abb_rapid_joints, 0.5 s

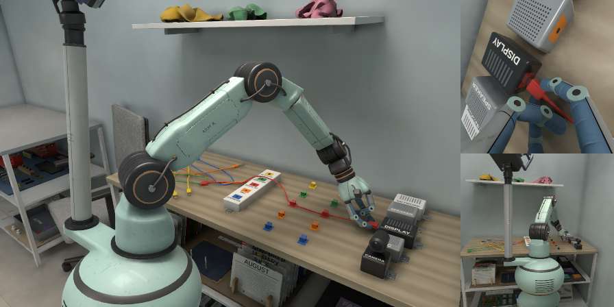R joints 28 43 87 -52 36 -77, 464 -416 32, -3 -58 -81, -3 81 -58, 24, tips 0 28 102, 16 4 147, -15 4 147. Torso joints 228. Base. Camera -478 -604 622, 73 57 -37, 60 -80 -3
MoveAbsJ [28.1,43.3,87.3,-51.5,36.2,-76.7], vmax, fine, tool0;
g_MoveTo 24.5;
Set_thumb [0.0,28.4,101.9];
Set_index [16.2,3.9,147.2];
Set_middle [-15.2,4.1,146.9];
Set_torso [228.3];
Set_base [0.0,0.0,0.0];

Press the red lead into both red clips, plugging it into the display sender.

MoveAbsJ [28.9,42.1,90.2,-56.2,32.0,-72.9], vmax, fine, tool0;
g_MoveTo 9.6;
Set_thumb [0.0,28.3,101.9];
Set_index [-1.8,1.0,139.2];
Set_middle [1.9,1.5,138.7];
Set_base [0.0,-0.1,0.0];
